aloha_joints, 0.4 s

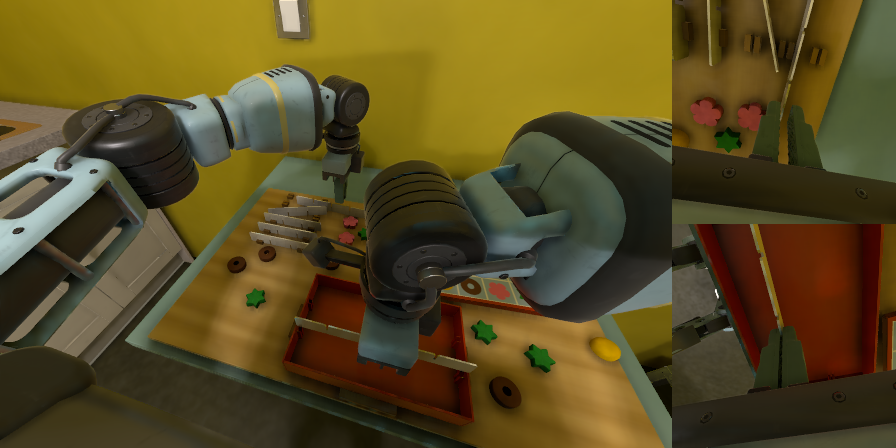R joints 138 14 -93 119 -77 84 14, 352 0 83, 1 0 -100, 100 1 1, 1. L joints 130 14 -98 55 99 -89 -53, 661 132 67, 0 1 -100, 100 -4 0, 9. Torso joints 323. Base. Head 15 44. Camera 220 22 408, 70 19 -69, 27 -96 0
[2.271, 0.250, -1.713, 0.957, 1.730, -1.557, -0.917, 0.09, 2.402, 0.244, -1.625, 2.083, -1.349, 1.461, 0.242, 0.01, 0.323, 0.000, 0.000, 0.000, 0.270, 0.762]

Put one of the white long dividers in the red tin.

[2.265, 0.252, -1.714, 0.961, 1.724, -1.549, -0.917, 0.09, 2.394, 0.243, -1.630, 2.083, -1.358, 1.454, 0.244, 0.00, 0.323, 0.000, 0.000, 0.000, 0.271, 0.762]
